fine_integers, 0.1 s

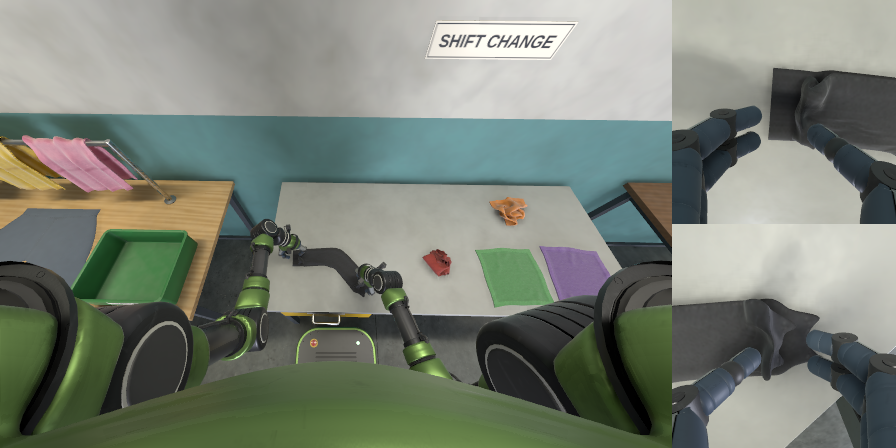R 352 -121 849, 0 0 -100, -78 -63 0, 36, tips 0 -27 146, 12 26 146, -12 26 147. L 484 188 858, 0 0 -100, 8 -100 0, 36, tips 0 27 145, 12 -26 146, -12 -26 146. Base. Head 0 60. Camera 99 0 1796, 50 0 -87, 0 -100 0
35244,-12126,84948,28360,-13513,-14,3649,0,-2747,14567,1151,2600,14649,-1152,2625,14666,48416,18808,85788,-31375,-1211,-27,3631,0,2746,14527,1151,-2591,14636,-1152,-2598,14634,0,0,0,-7,10471

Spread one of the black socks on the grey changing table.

35638,-11817,83496,28176,-13881,-29,3610,0,-2719,14561,1152,2606,14642,-1152,2596,14663,48419,18810,85786,-31374,-1211,-26,3611,0,2763,14490,1151,-2662,14626,-1152,-2634,14623,1,3,2,-16,10471
